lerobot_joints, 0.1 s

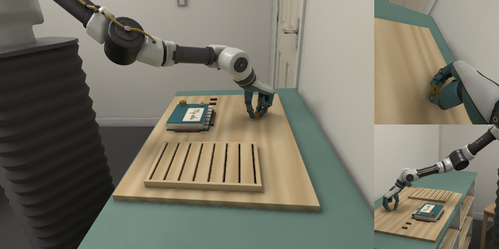R joints 18 43 51 46 -42 -8, 442 -630 31, 0 0 -100, 94 -35 0, 17, tips 14 28 125, 24 59 125, 6 61 125, -10 40 62, -21 40 56. Torso joints 449. Base. Camera -333 -1018 404, 67 61 -43, 64 -76 -9
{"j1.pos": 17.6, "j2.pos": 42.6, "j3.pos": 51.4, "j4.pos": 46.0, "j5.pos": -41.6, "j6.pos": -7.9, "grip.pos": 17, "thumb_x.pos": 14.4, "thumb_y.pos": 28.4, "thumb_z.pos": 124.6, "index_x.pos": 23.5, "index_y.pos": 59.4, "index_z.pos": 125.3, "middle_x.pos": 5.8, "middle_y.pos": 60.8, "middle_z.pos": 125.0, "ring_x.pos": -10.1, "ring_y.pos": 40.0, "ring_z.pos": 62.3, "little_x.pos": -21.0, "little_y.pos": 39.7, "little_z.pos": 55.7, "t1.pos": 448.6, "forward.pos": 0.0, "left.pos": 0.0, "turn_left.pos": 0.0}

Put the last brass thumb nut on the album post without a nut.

{"j1.pos": 15.7, "j2.pos": 43.7, "j3.pos": 54.7, "j4.pos": 45.7, "j5.pos": -42.4, "j6.pos": -5.3, "grip.pos": 2, "thumb_x.pos": 16.8, "thumb_y.pos": 52.9, "thumb_z.pos": 116.4, "index_x.pos": 21.6, "index_y.pos": 49.0, "index_z.pos": 121.6, "middle_x.pos": 5.8, "middle_y.pos": 49.8, "middle_z.pos": 120.0, "ring_x.pos": -10.2, "ring_y.pos": 40.0, "ring_z.pos": 59.3, "little_x.pos": -20.4, "little_y.pos": 40.1, "little_z.pos": 54.5, "t1.pos": 448.6, "forward.pos": 0.1, "left.pos": 0.0, "turn_left.pos": 0.0}
